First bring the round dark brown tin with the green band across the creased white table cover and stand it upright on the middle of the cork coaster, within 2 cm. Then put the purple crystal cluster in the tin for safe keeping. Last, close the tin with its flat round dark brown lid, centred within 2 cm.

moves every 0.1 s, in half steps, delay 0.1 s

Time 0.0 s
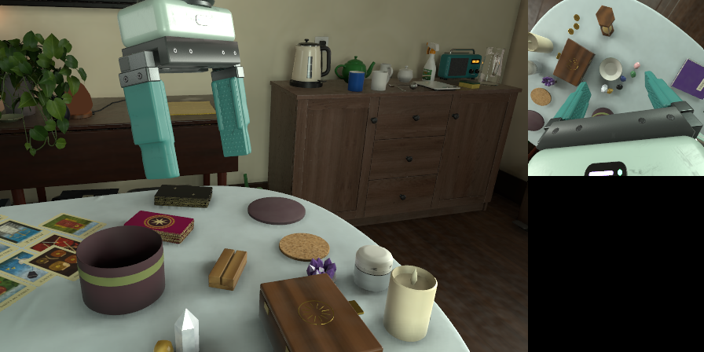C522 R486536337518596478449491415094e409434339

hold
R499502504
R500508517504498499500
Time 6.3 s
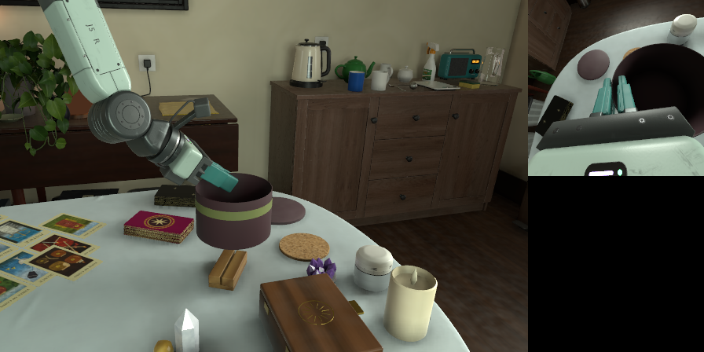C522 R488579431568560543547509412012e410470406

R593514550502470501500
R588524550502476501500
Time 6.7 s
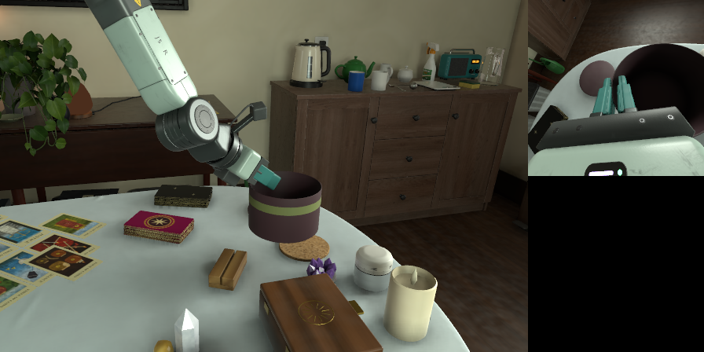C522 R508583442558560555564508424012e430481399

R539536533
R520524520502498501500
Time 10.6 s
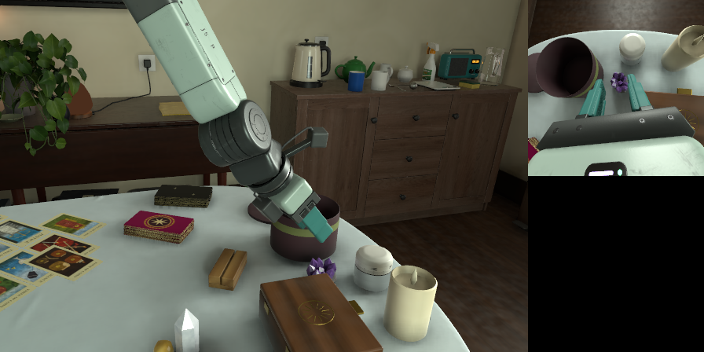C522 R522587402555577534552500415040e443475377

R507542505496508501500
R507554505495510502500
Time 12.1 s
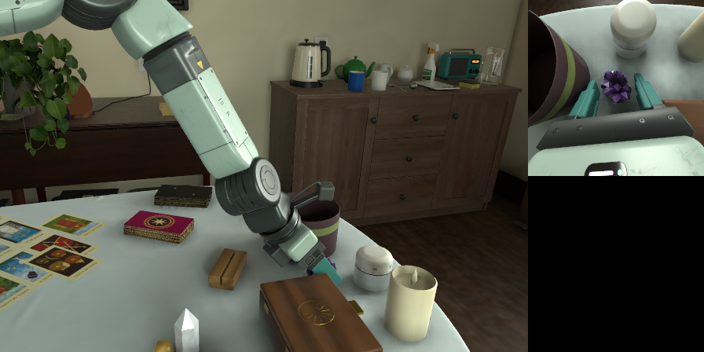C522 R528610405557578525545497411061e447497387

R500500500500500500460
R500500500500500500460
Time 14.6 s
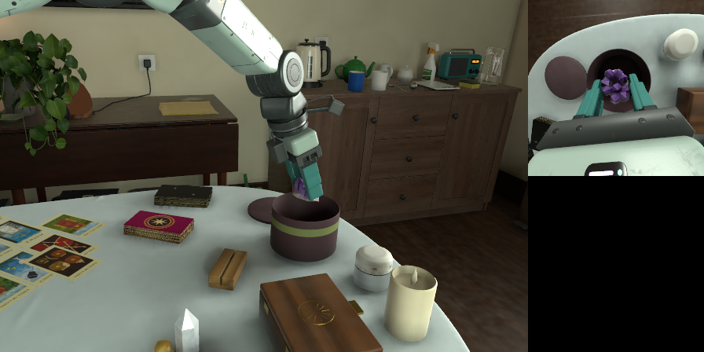C522 R522584433531594515543500410045e452489374

R498528499
R498558499
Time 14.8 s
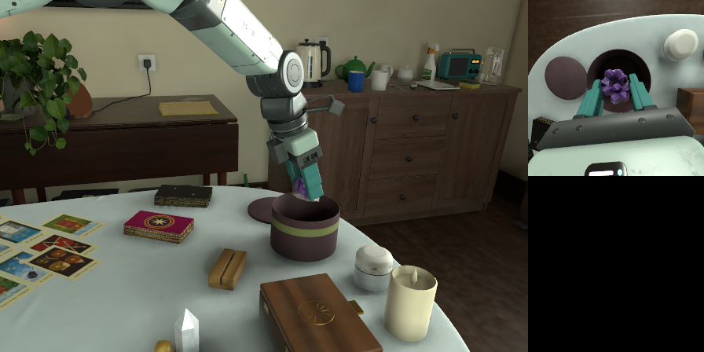C522 R522584433531594515543500410045e452489374

R497574501
R500566500
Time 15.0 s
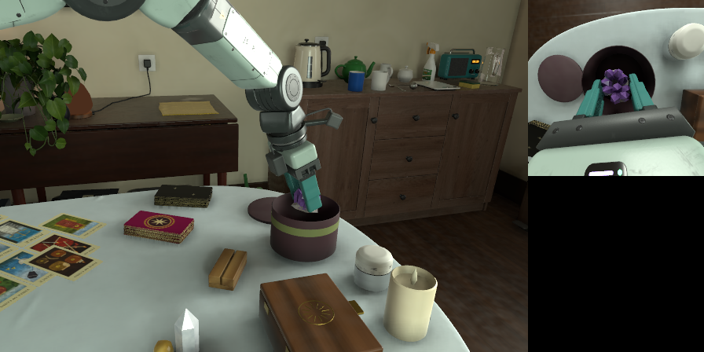C522 R521591433531594515543500410045e453493375

R499562502
R500556500
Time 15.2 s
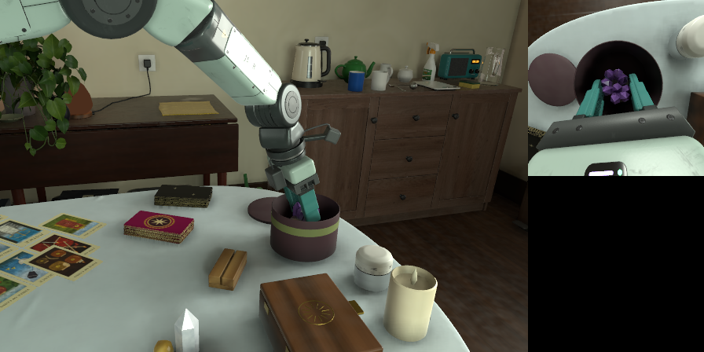C522 R521598433531594515543500410045e454497376

R500544500
R503528499
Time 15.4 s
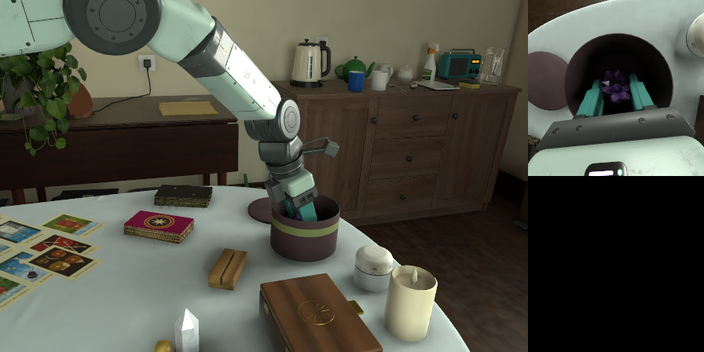C522 R521604433531594515543500410045e454503377

R500514500
hold
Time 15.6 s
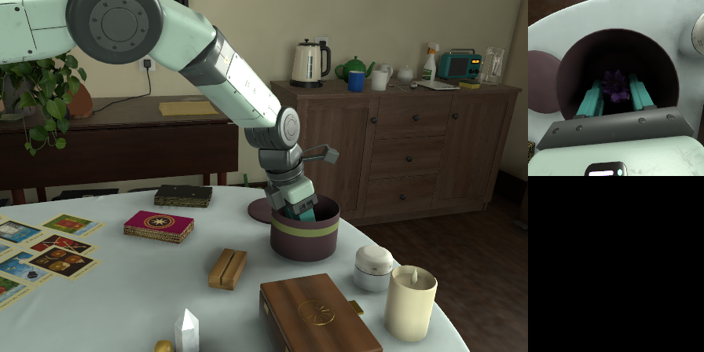C522 R521606433531594515543500410045e455505377

R500500500
hold
R500500500500500500515
hold
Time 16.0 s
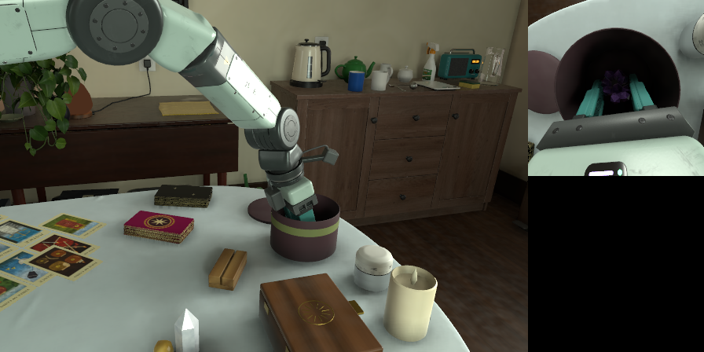C522 R521606433531594515543500410045e455505378

hold
hold
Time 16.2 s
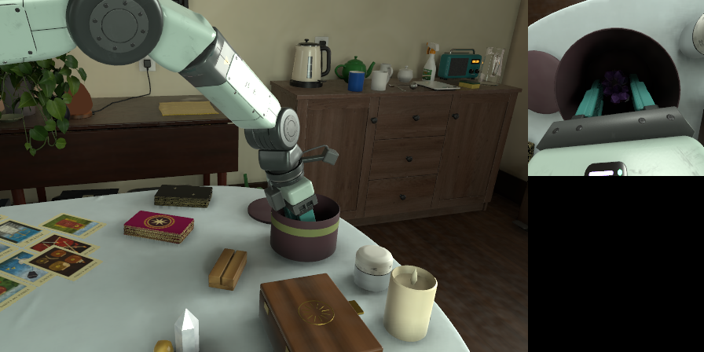C522 R521606433531594515543500410055e455505378

hold
hold
R500472500
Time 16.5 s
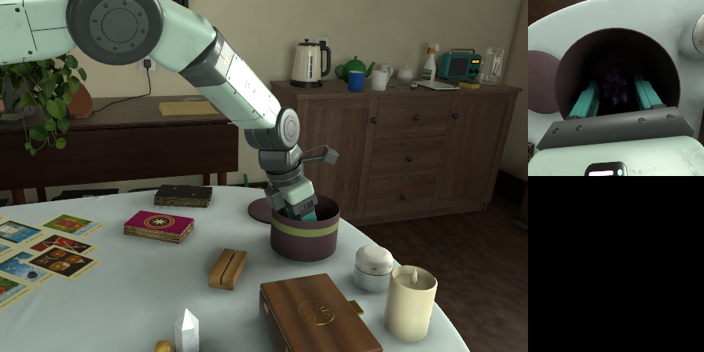C522 R521606433531594515543500410060e455505378

R500442500
R502410501
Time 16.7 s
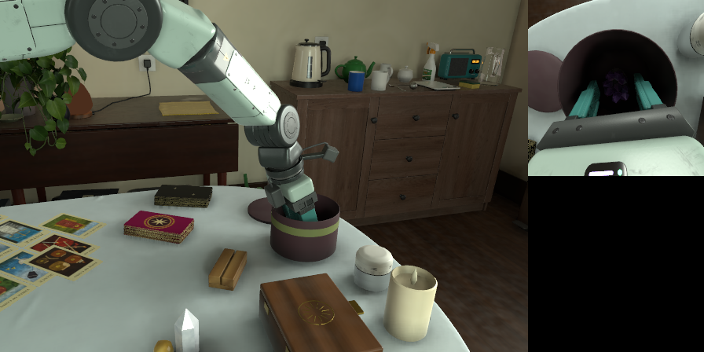C522 R521603433531594515543500410060e454504377

R497406501
R492406523505502493500
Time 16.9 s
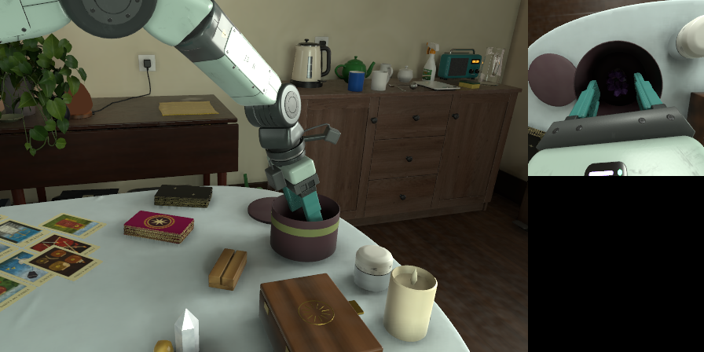C522 R521591433532594515543500410060e453494375

R483424549509506486500
R474456573514508478500
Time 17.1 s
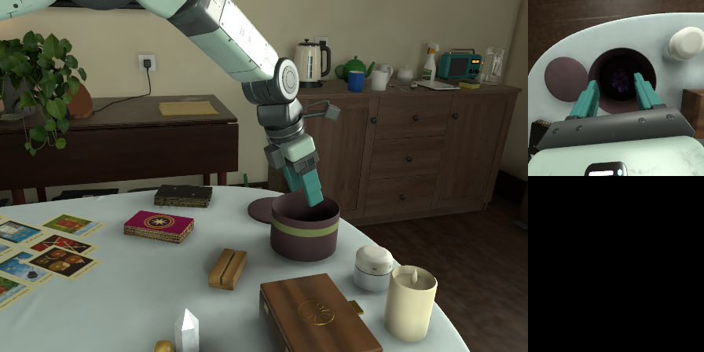C522 R520584436534592517542501409060e452490375

R472488585516510472500
R468516590519512471500
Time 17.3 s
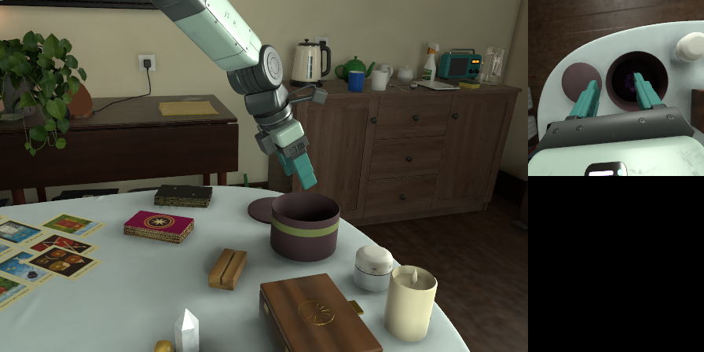C522 R517581446545587521539502408060e444484385

R472526585520512469500
R478546567518508473500
